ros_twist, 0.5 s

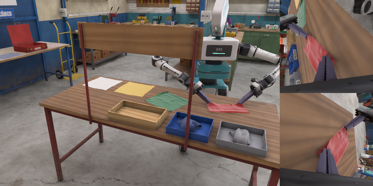R 467 -115 826, 20 74 -64, 49 49 72, 2. L 464 114 826, 21 -74 -63, -49 48 -73, 2. Base. Camera 1974 -534 1523, -92 -6 -39, -6 100 0

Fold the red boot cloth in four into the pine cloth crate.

right_twist: {linear: {x: 0.003, y: 0.003, z: 0.012}, angular: {x: 0.00, y: 0.00, z: 0.00}}
right_gripper: {position: 0.022}
left_twist: {linear: {x: 0.002, y: -0.003, z: 0.011}, angular: {x: 0.00, y: 0.00, z: 0.00}}
left_gripper: {position: 0.022}
cmd_vel: {linear: {x: 0.000, y: 0.000}, angular: {z: 0.000}}
